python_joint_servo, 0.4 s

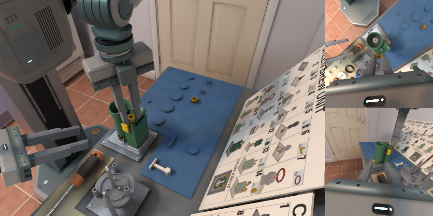R joints 73 87 -94 141 -60 11 -51, 435 -191 99, 39 86 -34, 91 -42 0, 46. L joints 112 3 -100 91 -69 82 54, 540 -103 151, 1 1 -100, 50 86 1, 20. Torso joints 620. Camera 808 -386 538, -38 61 -70, 87 49 -4
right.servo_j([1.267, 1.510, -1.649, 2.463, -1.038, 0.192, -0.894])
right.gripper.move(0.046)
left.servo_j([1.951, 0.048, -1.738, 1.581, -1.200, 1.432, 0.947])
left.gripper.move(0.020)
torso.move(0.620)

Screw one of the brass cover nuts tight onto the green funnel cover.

right.servo_j([1.265, 1.510, -1.650, 2.463, -1.036, 0.191, -0.898])
left.servo_j([1.869, 0.062, -1.635, 1.582, -1.276, 1.519, -0.038])
left.gripper.move(0.011)
